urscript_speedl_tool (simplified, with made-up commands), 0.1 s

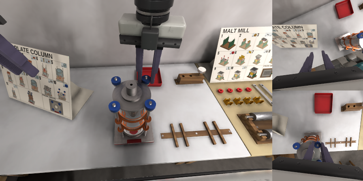R 31 250 253, 0 100 0, 99 0 -15, 27. L -301 204 236, 3 99 14, 98 0 -18, 37. Base. Head -4 51. Camera 523, 0 78 63, 100 0 0

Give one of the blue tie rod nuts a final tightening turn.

right: speedl(in_tool([0.000, 0.000, 0.000, 0.00, 0.00, 0.00]), a=5)
right: rq_move(171)
left: speedl(in_tool([0.000, 0.000, 0.000, 0.00, 0.00, 0.00]), a=5)
left: rq_move(181)
set_base([0.000, 0.000, 0.00])
set_head([0.00, 0.00])
